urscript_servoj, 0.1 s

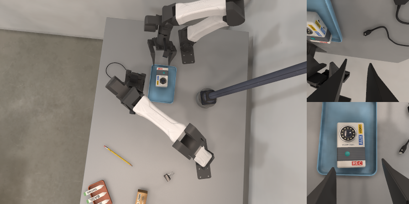R joints -7 -33 148 59 57 83, 215 -189 938, 16 53 -83, 98 -2 18, 75. L joints 45 32 74 49 48 -56, 345 -102 952, -24 -69 -68, 94 -34 1, 35. Camera 306 118 1845, -3 -13 -99, -99 11 2
servoj([-0.1213, -0.5830, 2.5757, 1.0305, 0.9948, 1.4556]) # right
rq_move(1) # right
servoj([0.7782, 0.5633, 1.2922, 0.8543, 0.8453, -0.9778]) # left
rq_move(136) # left

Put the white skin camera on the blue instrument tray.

servoj([-0.1982, -0.5914, 2.5189, 1.1052, 1.0033, 1.2896]) # right
